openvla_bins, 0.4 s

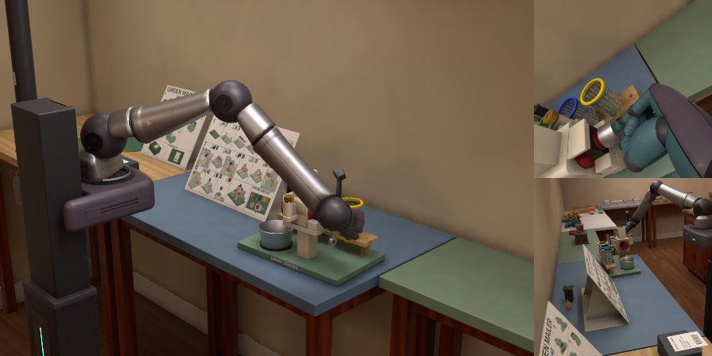R 180 106 1902, -37 12 92, 92 14 36, 0, tips 21 44 81, 17 50 125, 6 43 75, -10 40 66, -22 39 60. Base. Camera 1759, 0 -95 -32

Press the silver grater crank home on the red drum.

122 129 133 128 128 128 0 128 128 128 128 127 128 128 128 128 128 128 128 128 128 128 128 128 128
